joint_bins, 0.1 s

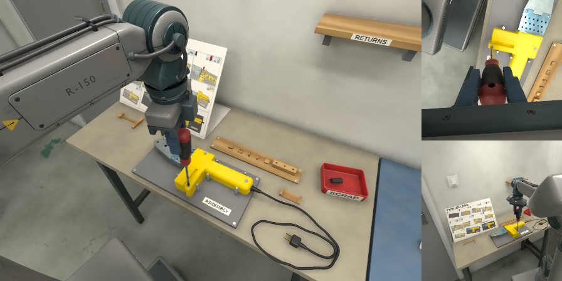R joints 40 -14 42 97 9 93 62, 374 76 217, -1 0 -100, 87 49 -1, 31. Torso joints 253. Camera 192 -193 567, 49 46 -74, 67 -74 -3

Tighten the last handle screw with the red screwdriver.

137 126 134 127 131 129 170 50 128
